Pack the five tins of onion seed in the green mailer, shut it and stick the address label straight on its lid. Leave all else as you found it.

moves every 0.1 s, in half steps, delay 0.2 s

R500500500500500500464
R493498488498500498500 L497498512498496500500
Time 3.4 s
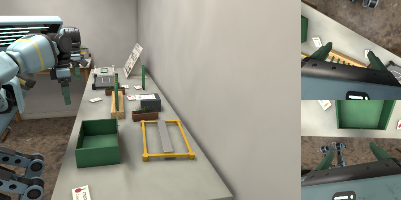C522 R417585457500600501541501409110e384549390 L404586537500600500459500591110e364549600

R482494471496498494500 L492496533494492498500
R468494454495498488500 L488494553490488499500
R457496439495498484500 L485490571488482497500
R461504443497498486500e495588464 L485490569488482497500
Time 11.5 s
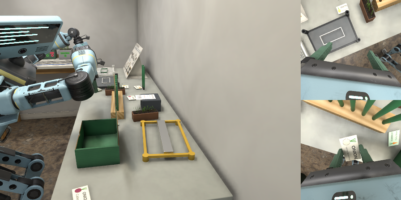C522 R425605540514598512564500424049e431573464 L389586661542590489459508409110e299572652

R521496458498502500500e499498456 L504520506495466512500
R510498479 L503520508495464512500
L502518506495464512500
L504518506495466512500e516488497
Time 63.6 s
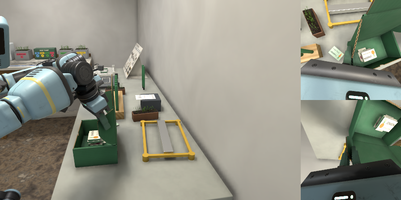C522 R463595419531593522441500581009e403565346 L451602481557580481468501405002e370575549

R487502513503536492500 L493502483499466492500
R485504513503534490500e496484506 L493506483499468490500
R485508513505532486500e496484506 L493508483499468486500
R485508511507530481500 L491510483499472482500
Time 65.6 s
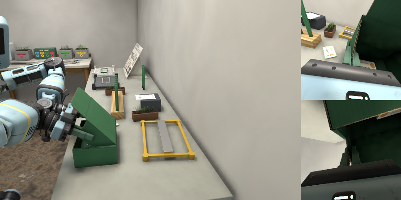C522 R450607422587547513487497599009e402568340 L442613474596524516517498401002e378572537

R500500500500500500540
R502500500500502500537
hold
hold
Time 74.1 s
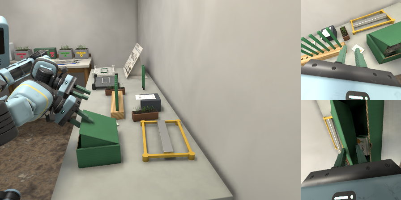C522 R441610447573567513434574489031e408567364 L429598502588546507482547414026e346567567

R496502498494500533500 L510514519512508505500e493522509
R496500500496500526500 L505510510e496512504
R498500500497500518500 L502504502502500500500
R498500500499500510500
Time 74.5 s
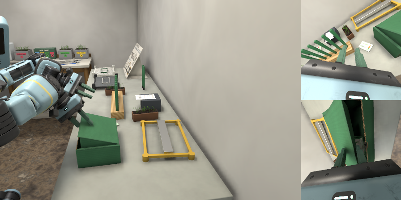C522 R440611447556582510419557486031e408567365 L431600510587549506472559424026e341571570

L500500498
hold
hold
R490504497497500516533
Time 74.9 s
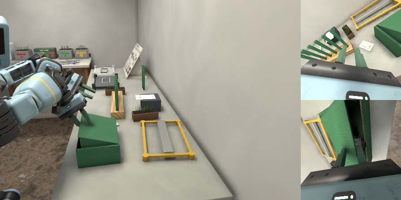C522 R439610447550586509415550485031e408567366 L432600510587549506472559425026e341572570

R480506496494500531500
R480504496493500537500
R482504497493500537500
R488504497494500531500
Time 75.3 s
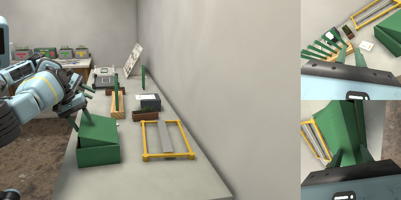C522 R436611446537593506409537484061e408567366 L432600510587549506472559425026e341571570

R492510499496500522500
R494518498497500514500
R494524498
R496526498500500502500
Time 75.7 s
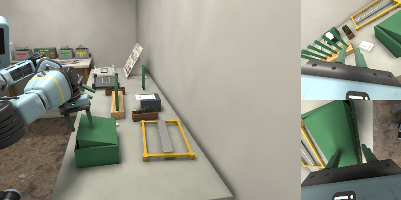C522 R434612446517598503403518483065e409569370 L432600510587549506472559425026e341571570

R498524500
R498520500
R500518500
R500512500
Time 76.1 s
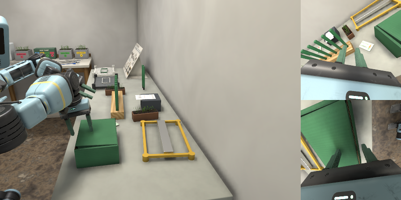C522 R433617446516599503403516483065e409572370 L432600510587549506472559425026e341571570

R500508500
hold
R500504500
hold
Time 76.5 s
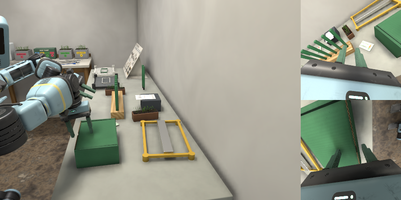C522 R433619446516599503403516483065e409573369 L432600510587549506472559425026e341571570

hold
R500506500
R500508500
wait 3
R500502500 L500494500e502512502
R500488500e498498504 L500480500e506536504
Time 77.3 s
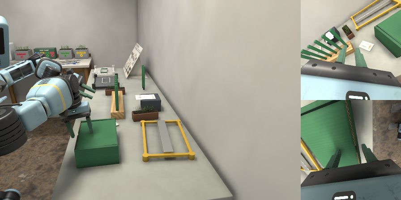C522 R433619446517599503403517483065e409573369 L432600510587549506472559425026e341571570

R500466500e496490504 L500464500e508544501
R500448500e494478504 L498452502e510534497
R500448500e494474506 L500450500e510526493
R500456500e494474504 L500454500e509518489
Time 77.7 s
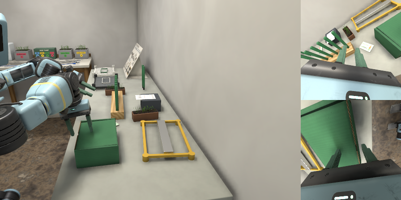C522 R433615446516599503403516483064e409572370 L432596509587549506472559425026e342577571

R502458500e494470504 L502458500e509514487
R502466500e494474504 L502466500e507516485
R500480500e496486504 L502480500e507524485
Re498500502 L502496500500500500500e505530490
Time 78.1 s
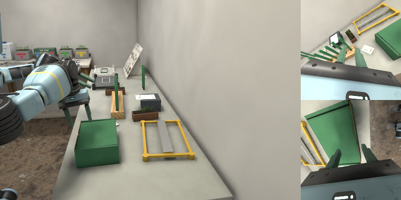C522 R433605446516599503403516483064e408566371 L431585510587549506472559425026e344581569

Le504520494
R500500500
hold
hold
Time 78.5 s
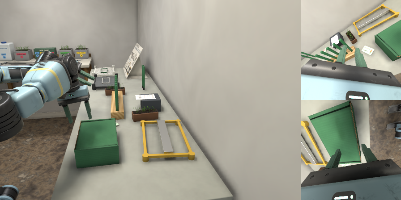C522 R434602446516599503403516483064e407564371 L432583509587549506471559425026e345586566

B500501498
B501506493
B502513486
B503520479
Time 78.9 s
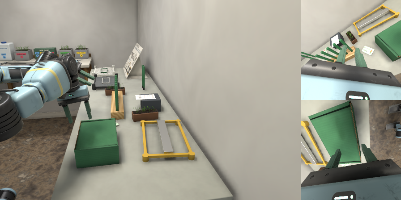C522 R433602446516599503403516483064e407564371 L432583509587549506472559425026e346586566

B504525472
B506529467
B506532464
B506533464
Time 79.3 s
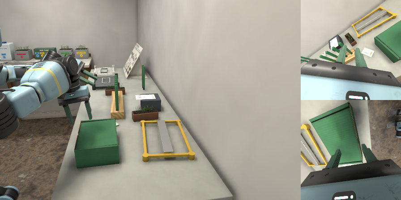C522 R434602445516599502402516489064e403564372 L436583509587549500467559426026e354586571

B506533464
B506531466
L500500500 B505526471
B504521477
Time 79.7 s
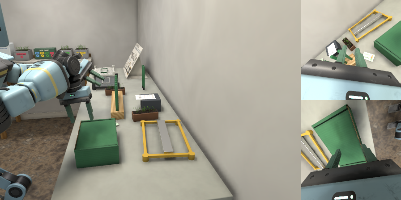C522 R436602444516599500401516500064e397564375 L445583507587549491459559430026e370586578

B502514484
B501508491
hold
hold
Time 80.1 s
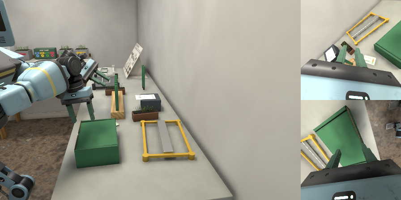C522 R437602444516599499402516507064e393564377 L451583506586549484454559434026e380586582

hold
hold
hold
R513500489500496504464 L516492505504502504540
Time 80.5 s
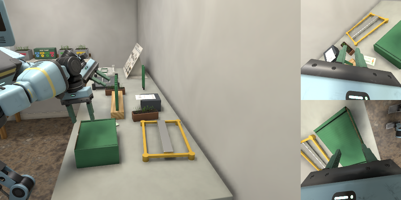C522 R437602443516599499402516507064e393564377 L451583506586549484454559434026e381586582

R528500476500490506500 L537484507509504507540
R543502463499484510500 L557476512513508513540
R554502452499480514500 L571470517515510517540
R558500449499480514500 L580468526517512519535
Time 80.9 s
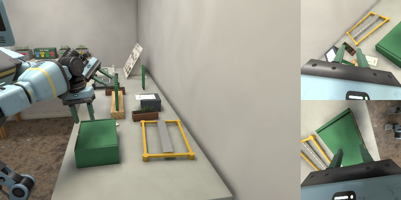C522 R440602441514599500401514504045e393564377 L455581507584552484452560436043e383584581

R553500454499480514500 L581474532519514519500
R541500463499484510500 L577482542521514518500
R528500476498490506500 L574492552524512520500
R515500487 L563510567522512520500
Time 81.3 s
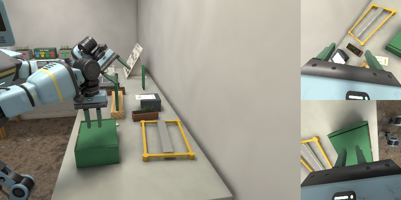C522 R452602431503600500401503489028e394564381 L471575512575565485438560449092e390577574

R504500496500498500500 L550528576521512518500
L539544583521512518500
L530552582519512519500
L526558582519510519500
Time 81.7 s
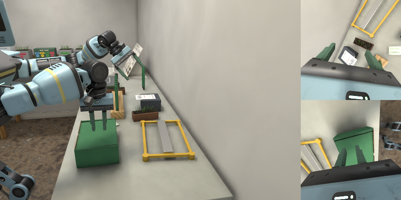C522 R455602427500600500401500484028e394563383 L486577526563577490425557466092e394571568

L522560579519510517500
L520558573519510515500
L517556567517510515500
L512544551513508513500
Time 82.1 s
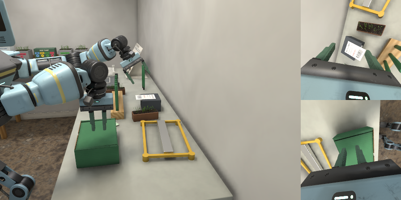C522 R455602427500600500401500484028e394563383 L492589543551586497415549481092e395570566

L507530534509504507500
L503514516506502504500
L500504506
hold
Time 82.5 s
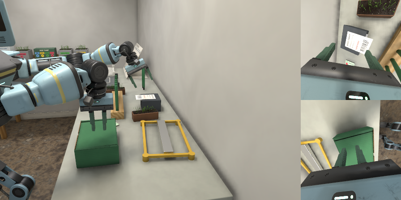C522 R455602427500600500401500484028e394563383 L495599554543590503410543490092e397570562

hold
hold
Le494488506
hold
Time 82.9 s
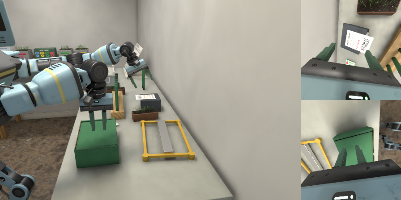C522 R455602427500600500401500484028e394563383 L495599555542591504410542491092e398570562

Le494482506
Le494474506
Le492472507
L500498500e496478502
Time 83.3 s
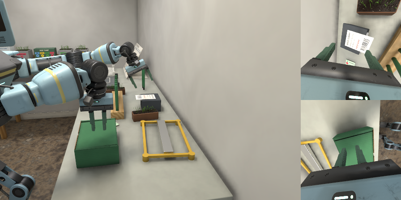C522 R455602427500600500401500484028e394563383 L495599555542591504410542491092e397567563

Le494478502
Le496478502
Le494478502
Le496478502
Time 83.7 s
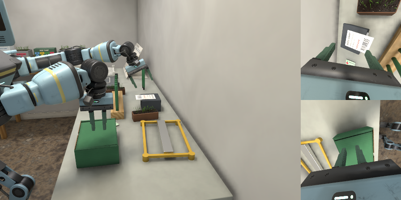C522 R455602427500600500401500484028e394563383 L495599555542591504410542491092e396561564

Le498482502
Le498482502
Le498482502
Le498482502
Le498482502
Le498482502
Le498482502
L498502500
L492516499500498500500
L484534497500496498500
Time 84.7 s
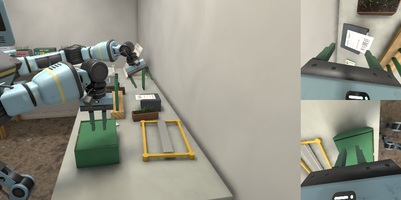C522 R455602427500600500401500484028e394563383 L495599555542591504410542491092e396560564

L478550498
L478554498
L490548499
L504542500
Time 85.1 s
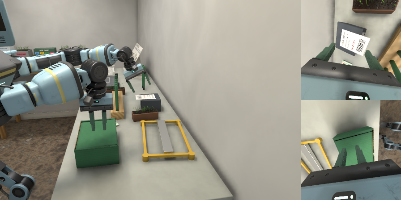C522 R455602427500600500401500484028e394563383 L491607555542590505410543490092e393563569

L514538501
L518538503
L516534503
L514530501
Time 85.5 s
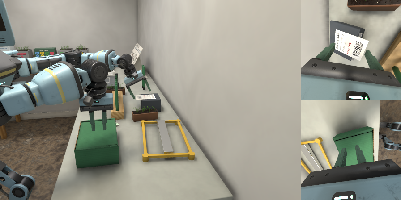C522 R455602427500600500401500484028e394563383 L492616555542590505410543490092e393567570

L508518501
L504506500
hold
hold
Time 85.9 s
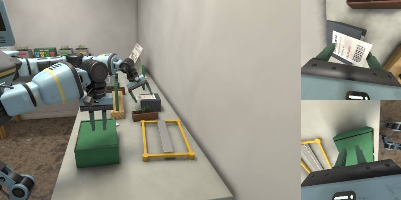C522 R455602427500600500401500484028e394563383 L494622555542591505410543490092e395570566

L500488500
L500478500
L500474500
L500476500
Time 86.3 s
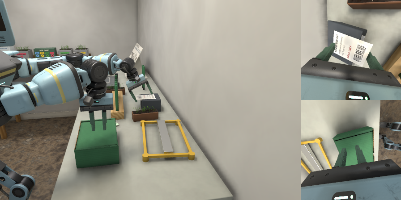C522 R455602427500600500401500484028e394563383 L494620555542590505410543490092e395570566

L502476500
L502478500
L502484500
L502492502
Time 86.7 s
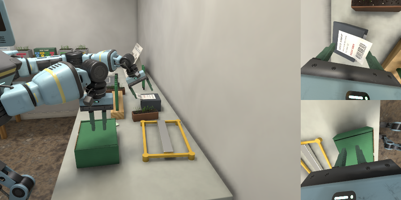C522 R455602427500600500401500484028e394563383 L495615555542590505410543489092e395567566

L502496500
hold
L500500500
hold
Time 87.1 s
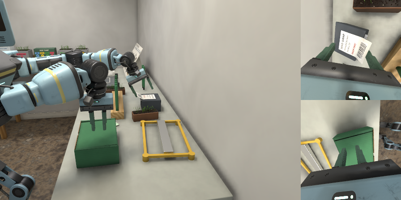C522 R455602427500600500401500484028e394563383 L495613555542590505410543490092e396566565

L498502500500500500460
L496502500500500500460
L492504501500500500460
L488506499500500500460
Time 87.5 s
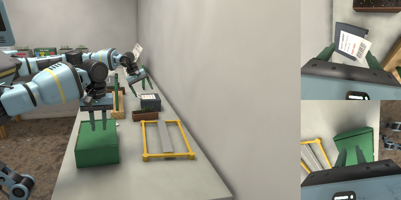C522 R455602427500600500401500484028e394563383 L495613555542590505410543490084e396566565

L486508497500500502460
L484508497500500502460
L484508497500500500466
L486506499
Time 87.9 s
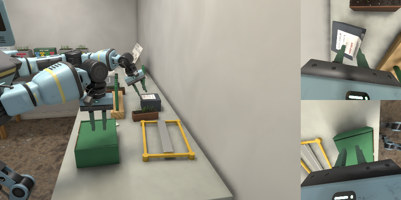C522 R455602427500600500401500484028e394563383 L492614555542591505410542490026e394567568

L492504499
hold
L500500500
L502486500
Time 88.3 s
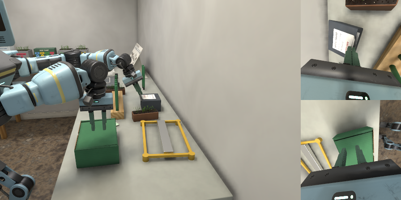C522 R455602427500600500401500484028e394563383 L489616554542591505410542490000e392567571

L504470500
L506458502
L506450502
L506434502
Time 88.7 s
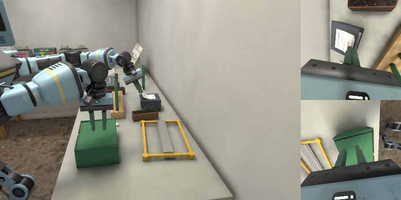C522 R455602427500600500401500484028e394563383 L490611554542591505410542490000e392566571

L502420498
L489406491502500494500
L475400486501498486500e474458528
L460410475502498478500e458462547
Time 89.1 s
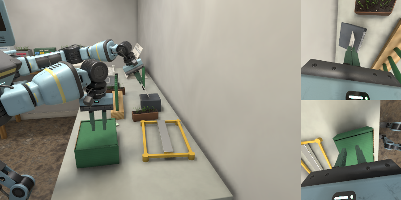C522 R455602427500600500401500484028e394563383 L491596554543590505410543490000e393560568

L451424464504498474500e452474552
L448440446506498469500
L448454428506496467500
L451474411504498470500
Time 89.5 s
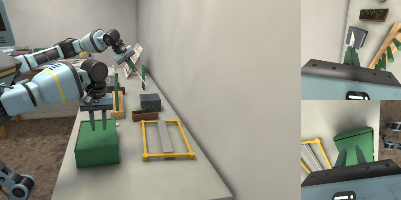C522 R455602427500600500401500484028e394563383 L482577548558581508419558490000e385552577

L456492403504498474500
L464508398504498478500
L468518396502498480500
L470524398503498482500e533496461
